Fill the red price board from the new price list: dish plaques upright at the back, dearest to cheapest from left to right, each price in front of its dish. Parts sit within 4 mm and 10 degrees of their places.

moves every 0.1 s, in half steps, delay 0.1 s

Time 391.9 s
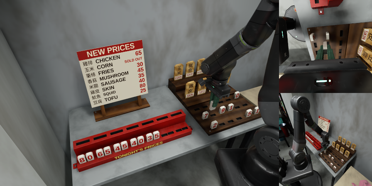C537 R574650415501600500467500594011e585513369

R395502456
R397506457
R397512457
R397518457
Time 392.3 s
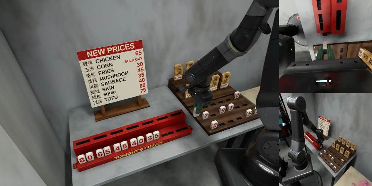C537 R552652406501600500467500594011e575514364

R397520457
R398520458
R405520460
R414520463
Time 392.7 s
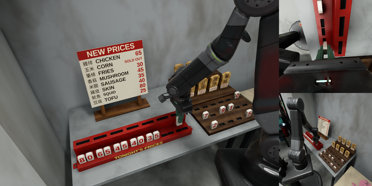C537 R531657396501600500467500594011e562517361

R430520472
R449520479
R468516487
R484512492
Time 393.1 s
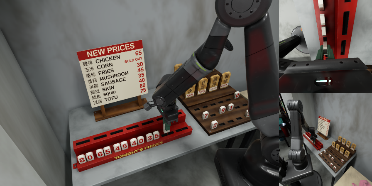C537 R521660392500600500467500594011e553521360

R494506498
hold
R502500501
hold
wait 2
